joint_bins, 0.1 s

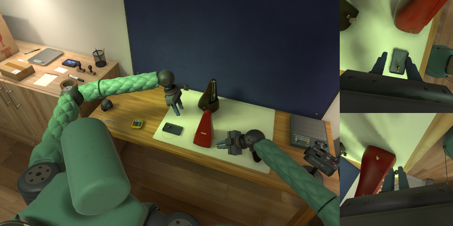R joints 84 76 -89 125 109 -48 102, 637 -271 83, 19 67 -72, -84 -27 -47, 11. L joints 84 34 -76 105 94 -81 -20, 750 -13 140, 0 -37 -93, -100 0 0, 45. Torso joints 494. Base. Camera -136 -300 999, 68 26 -69, 36 -93 0

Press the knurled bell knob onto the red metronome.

122 125 130 115 152 125 127 0 120 128 130 132 125 140 129 105 128 128 128 128
